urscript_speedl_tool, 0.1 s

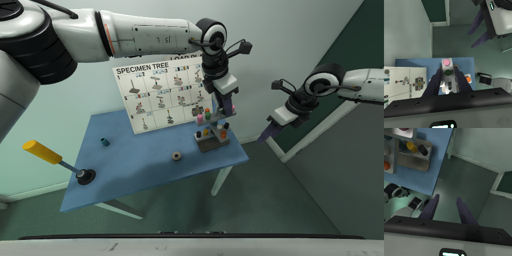R 301 416 303, -4 100 8, 90 0 44, 56. L 128 328 373, 35 93 13, 38 -1 -93, 41. Base. Head 0 50. Camera 1307, 0 76 65, 100 0 0

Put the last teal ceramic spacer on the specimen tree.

speedl(in_tool([0.000, 0.000, 0.000, 0.00, 0.00, 0.00]), a=5) # right
rq_move(144) # right
speedl(in_tool([0.017, 0.000, -0.045, 0.00, 0.00, 0.00]), a=5) # left
rq_move(174) # left
set_base([0.000, 0.000, 0.00])
set_head([0.00, 0.00])
